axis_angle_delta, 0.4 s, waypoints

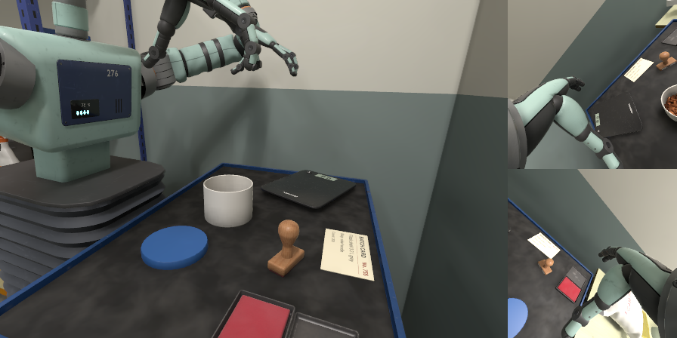R 494 -200 281, 0 0 -100, 100 -2 0, 81, tips 13 -29 92, 18 106 93, 3 106 94. L 457 131 282, 0 -2 -100, -100 0 0, 81, tips 12 31 89, 18 -110 90, 3 -110 91. Camera 663 -473 269, -33 89 -31, 94 35 2

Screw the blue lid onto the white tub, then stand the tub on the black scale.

right position: -1.9 1.0 -4.2; rotation: 0.00 0.01 -1.00 12.3; thumb: 0.0 1.3 0.7; index: 0.0 -1.2 0.6; middle: 0.0 -0.6 0.3
left position: 0.3 -3.0 -7.1; rotation: -0.97 0.19 -0.14 16.1; thumb: 0.0 0.0 0.0; index: 0.0 -0.1 0.0; middle: 0.0 0.0 0.0
